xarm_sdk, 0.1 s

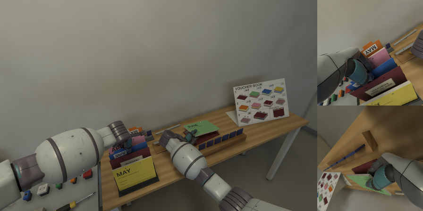R 775 -440 75, 29 -95 4, -12 -8 -99, 7, tips 22 44 155, 33 72 155, 9 72 153. L 776 8 197, 0 1 -100, -99 11 0, 0, tips 21 -49 152, 33 -67 153, 9 -65 154. Base. Camera 187 51 822, 77 -32 -55, -45 -89 -10
right.set_servo_cartesian([775.0, -440.4, 74.7, -87.5, -8.1, -163.2])
right.set_gripper_position(51)
right.move_thumb(21.5, 44.0, 154.5)
right.move_index(33.2, 71.7, 155.3)
right.move_middle(9.3, 71.5, 153.4)
left.set_servo_cartesian([776.3, 8.3, 196.6, 179.7, 0.7, -96.4])
left.set_gripper_position(0)
left.move_thumb(21.4, -49.3, 152.2)
left.move_index(32.6, -66.6, 152.8)
left.move_middle(9.3, -65.0, 154.4)
base.move(0.0, 0.0, 0.0)

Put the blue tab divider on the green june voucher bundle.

right.set_servo_cartesian([774.0, -438.4, 68.6, -97.4, -5.6, -162.6])
right.set_gripper_position(50)
right.move_thumb(21.3, 44.3, 153.6)
right.move_index(33.3, 71.6, 154.6)
right.move_middle(9.2, 73.0, 153.4)
left.set_servo_cartesian([779.4, 8.2, 206.7, 178.5, 0.8, -96.5])
left.move_thumb(24.6, -74.6, 141.4)
left.move_index(31.1, -58.1, 149.4)
left.move_middle(7.2, -50.7, 146.6)
base.move(0.0, -0.2, 0.0)
